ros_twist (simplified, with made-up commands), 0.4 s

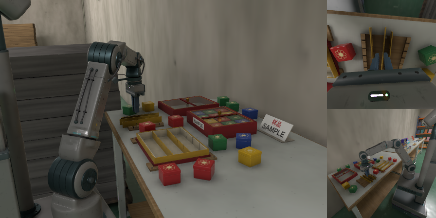R 441 404 73, 0 0 -100, 3 100 0, 13. Base. Camera -89 -847 453, 46 85 -27, 88 -48 -3

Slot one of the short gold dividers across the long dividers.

twist: {linear: {x: 0.007, y: 0.059, z: -0.012}, angular: {x: 0.01, y: 0.02, z: -0.22}}
gripper: {position: 0.013}
cmd_vel: {linear: {x: 0.000, y: 0.000}, angular: {z: 0.000}}
